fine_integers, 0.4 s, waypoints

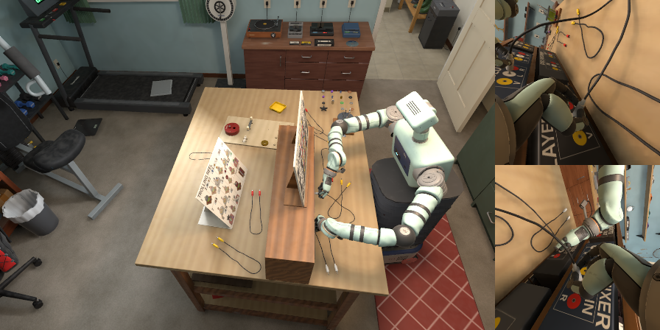R 605 146 163, 47 -8 -88, 18 98 1, 1, tips 15 32 90, 15 52 91, 5 38 52. L 633 264 43, 35 -7 -93, 20 98 1, 2, tips 15 -28 90, 16 -48 91, 5 -38 52. Base. Camera 941 991 1413, 1 -65 -76, -100 6 -6
60525,14561,16323,2380,26316,-531,62,1538,3167,9020,1491,5217,9111,510,3760,5226,63265,26428,4320,2794,27633,-422,210,1475,-2819,9031,1559,-4818,9122,534,-3761,5247,0,0,0

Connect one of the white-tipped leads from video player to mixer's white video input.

61144,14350,16247,2387,26319,-539,0,1740,5065,7720,1886,3410,7914,508,3767,5302,63737,26087,4317,2851,27631,-445,0,1639,-4546,8139,1843,-3255,8111,534,-3761,5347,3,1,-4
